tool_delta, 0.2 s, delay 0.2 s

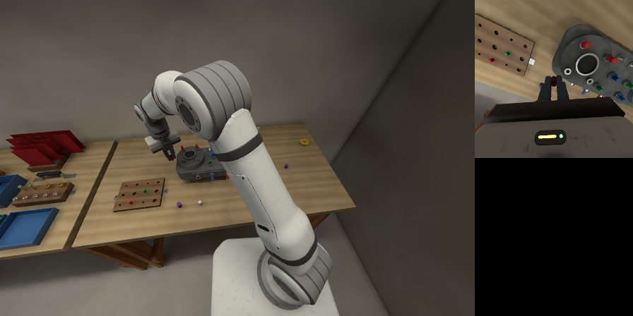R -278 534 465, 0 100 0, 79 0 62, 10. Base. Head -3 49. Camera 725, 0 76 65, 100 0 0

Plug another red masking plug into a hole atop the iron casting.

R501534503499500500490 B500500500
